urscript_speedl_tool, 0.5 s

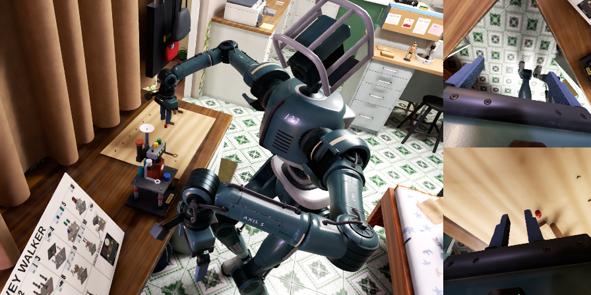R -134 832 1211, 0 100 0, -70 0 71, 27. L 26 639 414, 0 100 0, -37 0 93, 110. Base. Camera 930, 9 62 78, 99 -15 0

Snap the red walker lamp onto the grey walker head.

speedl(in_tool([-0.077, 0.084, 0.082, 0.00, -0.02, -0.02]), a=5) # right
rq_move(192) # right
speedl(in_tool([0.000, 0.000, 0.000, 0.00, 0.00, 0.00]), a=5) # left
rq_move(0) # left
set_base([0.000, 0.000, 0.000])
